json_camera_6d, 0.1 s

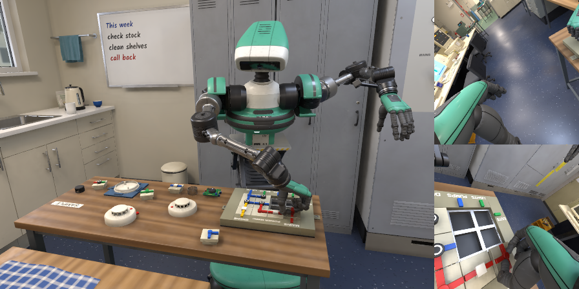R 235 217 860, 5 97 23, 92 -13 36, 5, tips 18 32 106, 18 59 108, 7 44 66, -10 42 59, -22 40 53. L 605 -42 986, 4 96 27, 1 -27 96, 96, tips 15 12 123, 21 -106 124, 4 -106 125, -13 -107 122, -28 -104 102. Base. Camera 1287, -3 -96 -28
{"right": {"position": [0.235, 0.217, 0.860], "rotation": [-0.380, -0.195, 0.904, 0.924, -0.132, 0.360], "gripper": 0.005, "thumb": [0.018, 0.032, 0.106], "index": [0.018, 0.059, 0.108], "middle": [0.007, 0.044, 0.066], "ring": [-0.010, 0.042, 0.059], "little": [-0.022, 0.040, 0.053]}, "left": {"position": [0.605, -0.042, 0.986], "rotation": [-0.999, 0.039, 0.020, 0.009, -0.275, 0.961], "gripper": 0.096, "thumb": [0.015, 0.012, 0.123], "index": [0.021, -0.106, 0.124], "middle": [0.004, -0.106, 0.125], "ring": [-0.013, -0.107, 0.122], "little": [-0.028, -0.104, 0.102]}, "base": [0.000, 0.000, 0.000]}

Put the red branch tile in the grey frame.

{"right": {"position": [0.234, 0.217, 0.862], "rotation": [-0.380, -0.195, 0.904, 0.924, -0.133, 0.360], "gripper": 0.002, "thumb": [0.018, 0.034, 0.105], "index": [0.018, 0.057, 0.107], "middle": [0.007, 0.044, 0.066], "ring": [-0.010, 0.042, 0.059], "little": [-0.021, 0.041, 0.053]}, "left": {"position": [0.605, -0.042, 0.986], "rotation": [-0.999, 0.039, 0.020, 0.009, -0.275, 0.961], "gripper": 0.096, "thumb": [0.015, 0.012, 0.123], "index": [0.021, -0.106, 0.124], "middle": [0.004, -0.106, 0.125], "ring": [-0.013, -0.107, 0.122], "little": [-0.028, -0.104, 0.102]}, "base": [0.000, 0.000, 0.000]}
